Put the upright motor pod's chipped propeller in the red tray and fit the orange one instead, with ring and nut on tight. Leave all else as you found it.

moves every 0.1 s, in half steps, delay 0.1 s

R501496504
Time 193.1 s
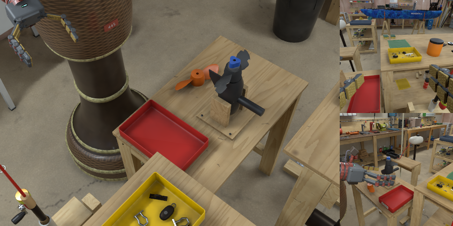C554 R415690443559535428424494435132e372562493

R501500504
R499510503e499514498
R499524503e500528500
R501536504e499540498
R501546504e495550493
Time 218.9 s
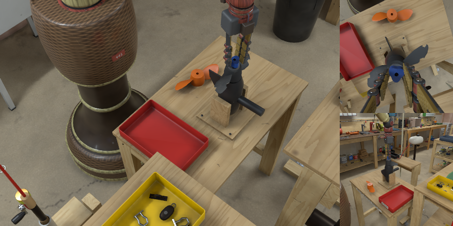C554 R541716459500600500582500557031e468588507

R500496500500386500500
R500496500499386498500
R500496500499386498500
R500496500499386498500
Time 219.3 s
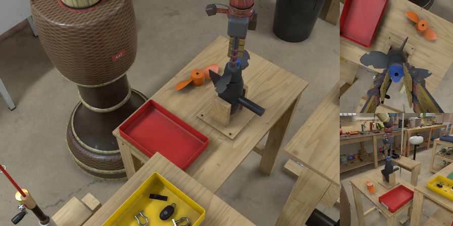C554 R541716459500600500512500599031e468588507

R501496502499386498500
R499496503499386498500
R499496503499386498500
R499496503499386498500
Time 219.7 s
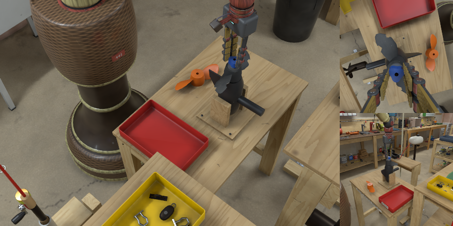C554 R541716459500600500435500576031e468588507

R499496503499386498500
R499496503499386498500
R499496503499386498500
R497496503499386498500
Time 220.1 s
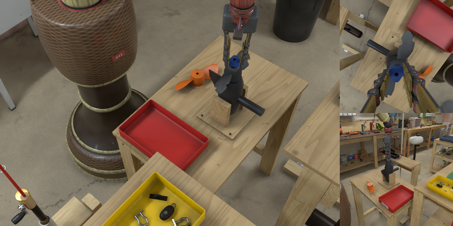C554 R541716459499600500400499502031e468588507

R497496503499386498500
R497496503500392500512
R497496503500432500500
R496496501499474498500
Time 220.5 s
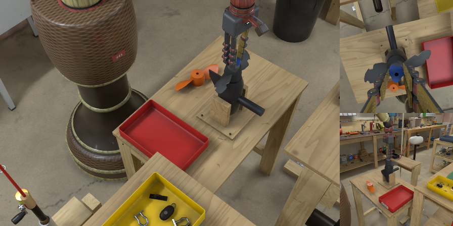C554 R541716459499600500428499431031e468588508

hold
hold
hold
R497498499500508500500
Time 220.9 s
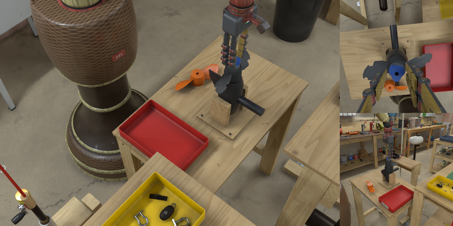C554 R541716459500600499431500428043e467588508

R498498501500546500500
R496498501502588499500
R496496501502610499500
R496496499500614500500
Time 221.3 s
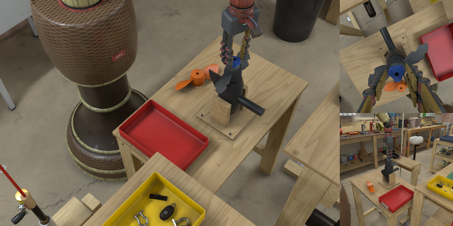C554 R541716459500600500407500463043e468588508

R498496501500614500500
R498498501500614500500
R498496501500614500500
R496496501500614500500
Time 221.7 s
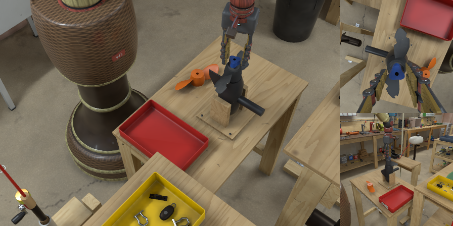C554 R541716459500600500410500544043e468588508

R496496499501614497500
R496498499501614497500
R496496499500614500500
R496496501500614500500
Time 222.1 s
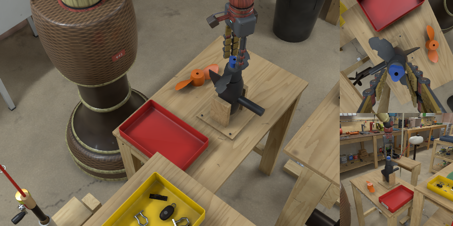C554 R541716459500600500463500593043e467588508

R498496501500614500500
R496498501502614499500
R498496501502614499500
R496496499502614499500
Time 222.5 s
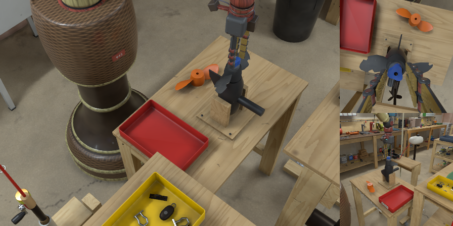C554 R541716459500600500553500585043e468588508

R496496499500614500500
R496498501500614500500
R498496501500614500500
R498496501499614498500
